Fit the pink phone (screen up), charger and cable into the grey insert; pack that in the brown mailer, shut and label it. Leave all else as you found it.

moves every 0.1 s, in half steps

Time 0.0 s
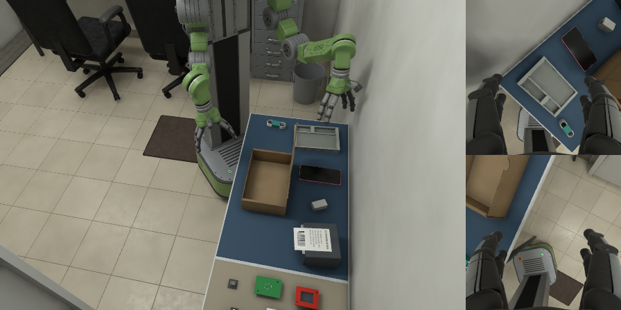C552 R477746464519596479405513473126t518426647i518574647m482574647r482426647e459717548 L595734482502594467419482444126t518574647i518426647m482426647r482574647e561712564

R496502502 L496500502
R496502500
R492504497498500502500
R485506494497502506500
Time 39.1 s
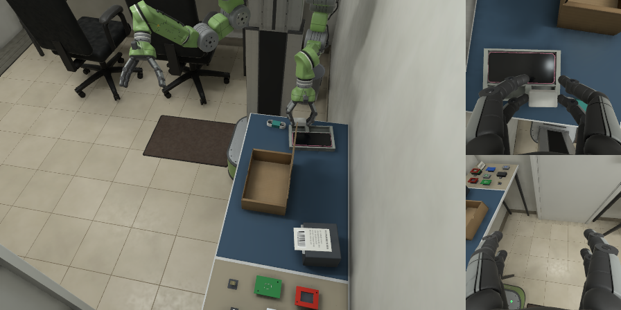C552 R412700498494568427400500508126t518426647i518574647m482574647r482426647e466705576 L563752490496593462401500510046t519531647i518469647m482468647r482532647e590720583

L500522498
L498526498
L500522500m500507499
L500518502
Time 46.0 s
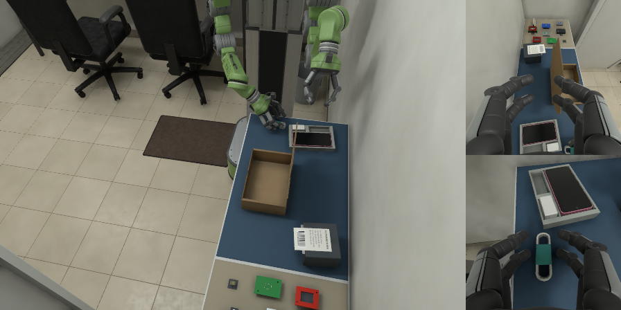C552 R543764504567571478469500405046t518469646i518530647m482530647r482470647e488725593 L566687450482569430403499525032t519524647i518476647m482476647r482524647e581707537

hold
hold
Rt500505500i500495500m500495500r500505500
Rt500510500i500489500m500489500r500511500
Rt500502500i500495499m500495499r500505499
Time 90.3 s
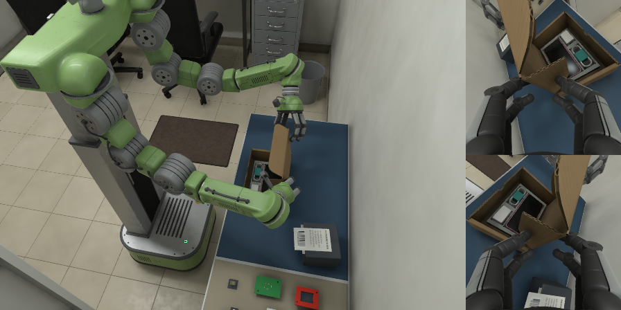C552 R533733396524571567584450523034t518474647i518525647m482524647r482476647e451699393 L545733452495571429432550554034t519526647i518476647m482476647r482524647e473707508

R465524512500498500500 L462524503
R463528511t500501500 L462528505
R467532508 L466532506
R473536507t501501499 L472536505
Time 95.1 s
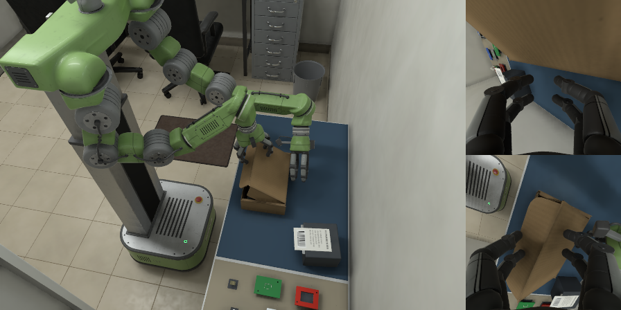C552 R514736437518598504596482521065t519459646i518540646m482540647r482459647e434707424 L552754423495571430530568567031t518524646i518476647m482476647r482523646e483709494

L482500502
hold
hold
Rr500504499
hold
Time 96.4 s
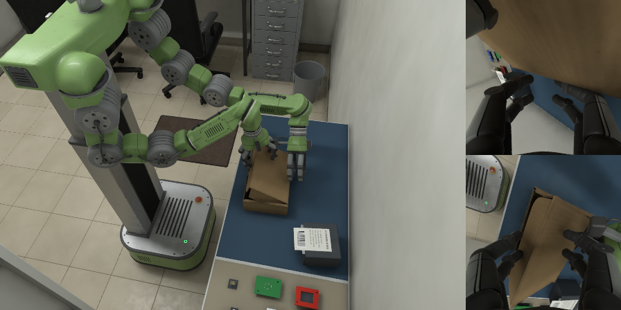C552 R518741436517598504596482521065t519459646i518540646m482540647r482456646e437708424 L550754423495571429530568566032t518524646i518476647m482476647r482523646e482710495

R504520500
R500520500r500510500
R496520500r500512500 Lt500500501
R494520501502498496500r500513500
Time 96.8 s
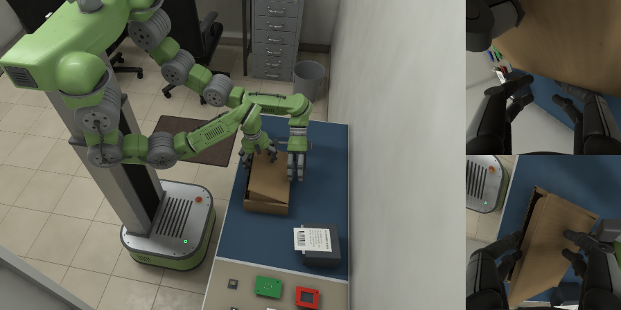C552 R518745436518598504596482521065t519459646i518540646m482540647r482455647e436710424 L551754423495571429530568566032t518525647i518476647m482476647r482523646e482710495

R492518501r500514500
R494512501502498496500r500514500
Rr500514500 Lt501499499
Lt501498499
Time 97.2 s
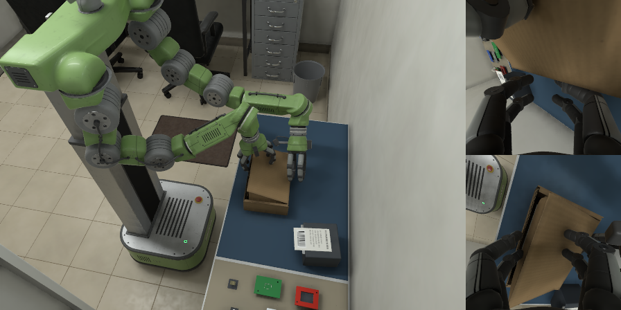C552 R517747436519598504596480521066t519459646i518541646m482540647r482457647e433712424 L551754423495571429531568566032t518525647i518476647m482476647r482523646e482710495

R502502502r500514499
Ri500498501r500514499
Rr500515499
hold
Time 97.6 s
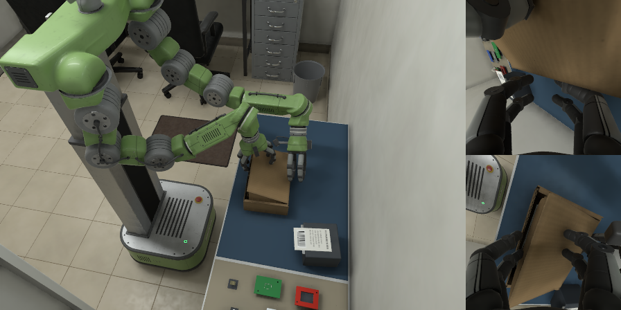C552 R517747436519598504596480521065t519459646i518541647m482540647r482458647e433712424 L551754423495571429531568566032t519525647i518476647m482476647r482523646e482710495

R496508502
R490516503i500498500r500516498
R481516506500498498500r500516498 Lt500498500
R475514507500498498500i500496500
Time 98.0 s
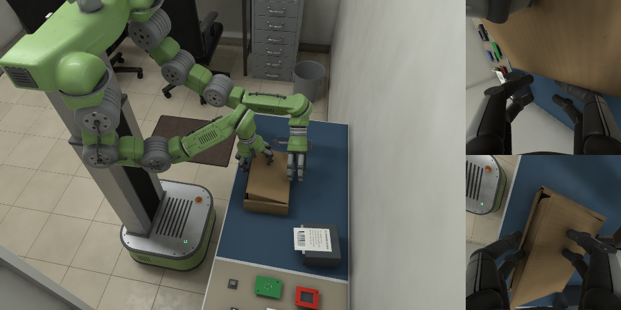C552 R515749437521598505595478521071t519459646i518546647m482540647r482461647e430714423 L551754423495571430530568566032t519524647i518476647m482476647r482523646e482710495

R473514507500498496500i500492500
R473518507501498492500i500490500r500511498
R474524505502498486500i500488500m500499500r500506499
R476528503504498483500i500488500r500501500 Lt500499499
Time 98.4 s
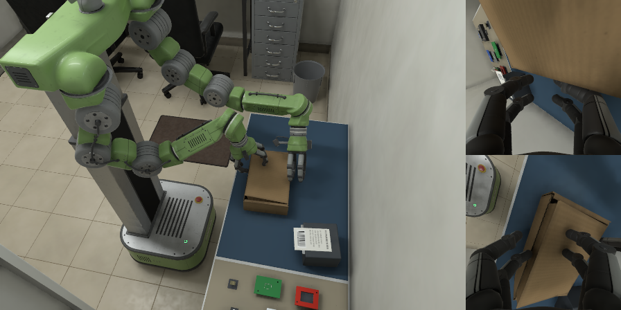C552 R510752438530595507593469521068t519459646i518543647m482540647r482473645e422719422 L551754423495571430530568566031t519523647i518476647m482476647r482523646e482710495

R482530502504498485500i500489500r500490502
R488530499503498488500i500490500r500488502
R492526499501498488500i500492499
R492524499501500490500r500494500
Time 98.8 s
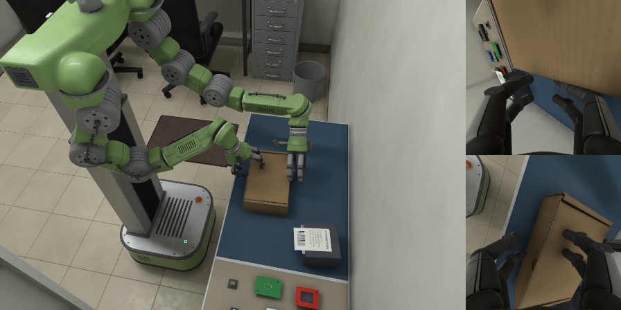C552 R509758438539592509589460521063t519459646i518539647m482540647r482462647e413723421 L550754423495571430530568566031t519523646i518476647m482476647r482523646e482710495

R494516501501500494500
L498498500t499500500
Ri500494500
Lt500500501
R496506498t500503501m500497500r500503500
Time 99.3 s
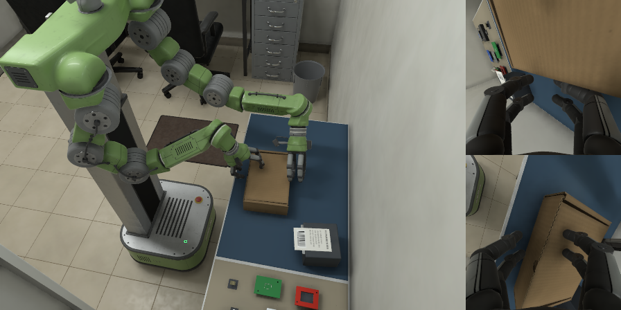C552 R509758438542590510588457520064t519459646i518539646m482541647r482460647e410724420 L550754423495571430530568566031t518524647i518476647m482476647r482523646e482710495

R497490494500500502500t500502501i500496500
R502468484500502498500t500508500i500488499m500488499r500512499
R516448462503506492500t500515497i500479496m500478496r500521496
R523442441504510485500t500519496i500475494m500474494r500526494
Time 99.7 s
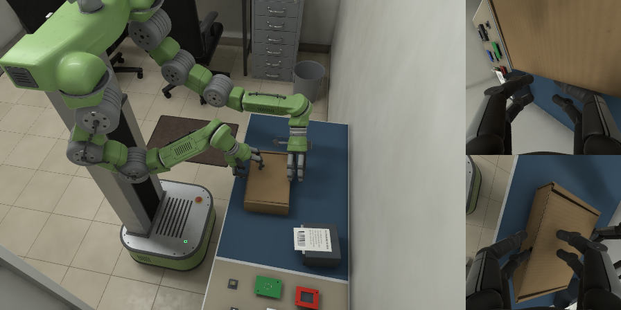C552 R511751432545589510587454517037t519471645i518524645m482526645r482469646e410723420 L551754423495571430530568566032t518524647i518476647m482476647r482523646e482710495

R529442424506510481500t500496500i500508501m500506501r500495500 Lt500501500
R536444417506510479500t500489502i500516503r500494500 Lt501499499
R540456411504512479500r500494500
R537472407502512480500t500496501 Lt501498499
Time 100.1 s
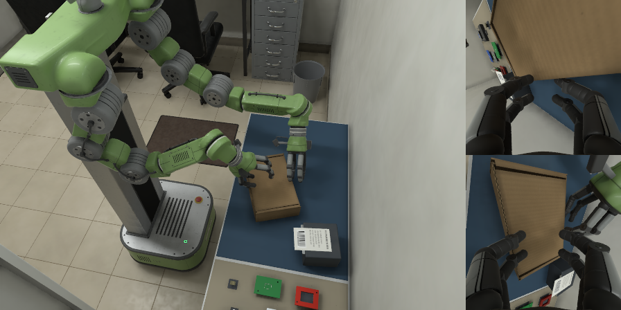C552 R518741414558581509581442508054t519464646i518534646m482535647r482463646e413723418 L550754423495571430530568566032t519524647i518476647m482476647r482523646e481710495

R533486403500512482500t500499500r500500501
R530494402498512482500r500501500
R530498402498512484500e520512483
R530500402498512484500r500501500e526514481 Le502502500
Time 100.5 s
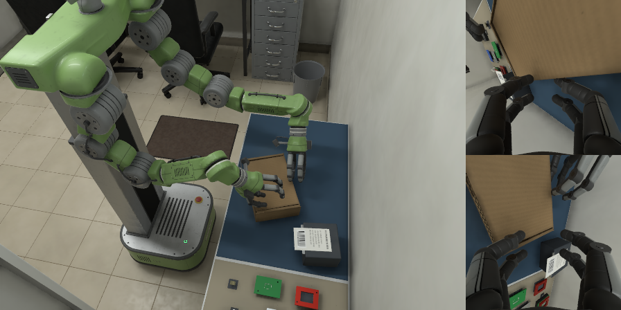C552 R526740393567574504574433502056t519464646i518535646m482536647r482464646e416724415 L550754423495571430530568566032t519524646i518476647m482476647r482523646e481711495

R532502401496514484500
R532502401496514484500
R529502408496512486500
R526500416496510486500
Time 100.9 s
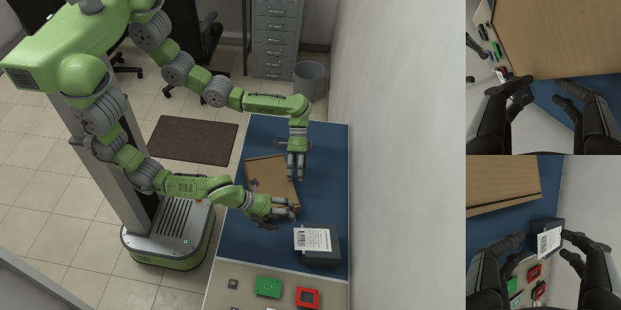C552 R533740372575567497567425497056t519464646i518536646m482536647r482464647e422725410 L550754423495571430530568567032t519524646i518476647m482476647r482523646e481711495

R520500433499508488500
R514500452499508492500
R507500477
R501498494498502498500
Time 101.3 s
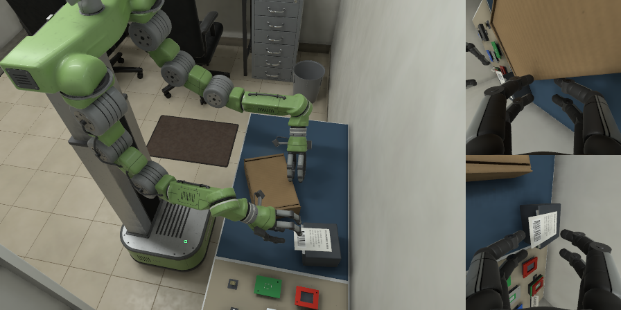C552 R536740363577563493563422495056t519464646i518536646m482536647r482464647e425725407 L550754423495571430530568567032t519524646i518476647m482476647r482523646e481711495

hold
hold
R502508502t500503500i500497500m500497500r500503500
R508516501t500505500i500495500m500495500r500505500
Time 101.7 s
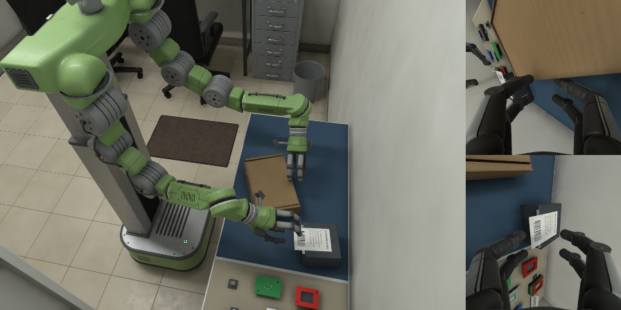C552 R536742363577563493563422495053t519465646i518535646m482535647r482465647e425726407 L550754423495571430530568566032t519524646i518476647m482476647r482523646e481711495

R514522500502500498500r500505500
R516526500t500505500i500495500m500495500r500505500
R516528500t500505500i500495500m500495500r500505500 Lt499500501
R514524500i500495500m500495500r500505500
